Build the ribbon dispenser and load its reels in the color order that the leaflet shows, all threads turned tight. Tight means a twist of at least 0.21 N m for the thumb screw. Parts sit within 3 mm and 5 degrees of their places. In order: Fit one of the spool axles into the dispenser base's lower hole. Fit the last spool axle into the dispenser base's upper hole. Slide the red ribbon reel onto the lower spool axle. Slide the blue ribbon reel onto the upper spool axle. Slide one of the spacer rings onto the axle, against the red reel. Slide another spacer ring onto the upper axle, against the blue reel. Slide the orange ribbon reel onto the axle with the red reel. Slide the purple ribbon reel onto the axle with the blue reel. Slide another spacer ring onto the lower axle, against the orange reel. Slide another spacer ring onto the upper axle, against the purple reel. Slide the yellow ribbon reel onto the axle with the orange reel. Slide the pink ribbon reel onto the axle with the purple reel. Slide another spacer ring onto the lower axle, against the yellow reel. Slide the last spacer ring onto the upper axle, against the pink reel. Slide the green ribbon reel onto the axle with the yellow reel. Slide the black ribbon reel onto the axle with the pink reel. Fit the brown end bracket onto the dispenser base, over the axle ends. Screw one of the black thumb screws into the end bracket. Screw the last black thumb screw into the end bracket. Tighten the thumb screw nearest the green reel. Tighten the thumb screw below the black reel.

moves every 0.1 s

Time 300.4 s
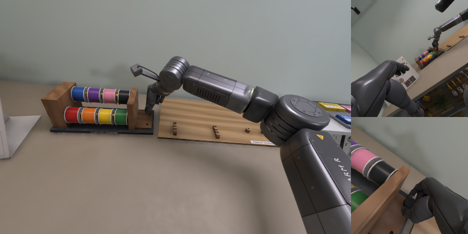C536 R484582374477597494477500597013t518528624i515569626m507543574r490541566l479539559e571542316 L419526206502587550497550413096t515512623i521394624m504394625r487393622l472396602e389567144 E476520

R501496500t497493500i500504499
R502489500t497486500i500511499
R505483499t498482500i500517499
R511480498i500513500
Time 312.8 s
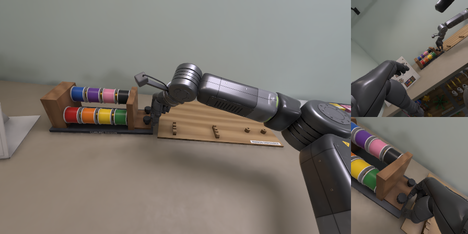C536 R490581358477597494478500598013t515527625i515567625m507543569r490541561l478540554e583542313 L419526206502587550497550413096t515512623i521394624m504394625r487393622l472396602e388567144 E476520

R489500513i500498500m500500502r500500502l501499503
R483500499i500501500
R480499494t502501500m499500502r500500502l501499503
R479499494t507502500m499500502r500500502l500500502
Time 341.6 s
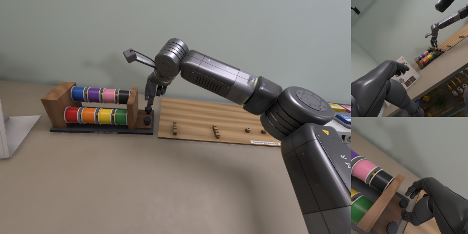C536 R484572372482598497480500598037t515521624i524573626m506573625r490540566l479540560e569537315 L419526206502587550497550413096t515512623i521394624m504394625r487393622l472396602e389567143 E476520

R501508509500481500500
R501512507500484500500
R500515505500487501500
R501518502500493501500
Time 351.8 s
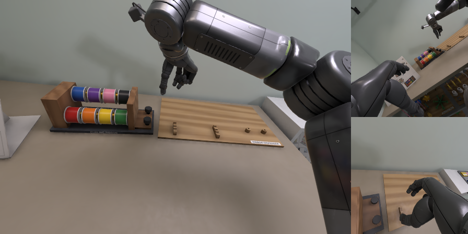C536 R503549358485598511559500581055t514512624i524582625m506582625r490540566l479539559e569519309 L419526206502587550497550413096t515512623i521394624m504394625r487393622l472396602e389567144 E476520

hold
hold
hold
hold
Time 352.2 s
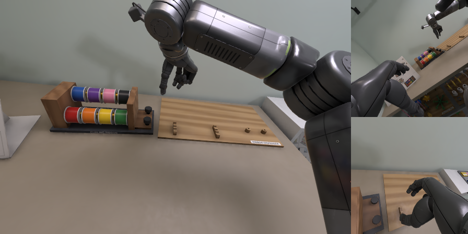C536 R503549358485598511559500581055t514512624i524582625m506582625r490540566l479539559e569519309 L419526206502587550497550413096t515512623i521394624m504394625r487393622l472396602e389567144 E476520

done
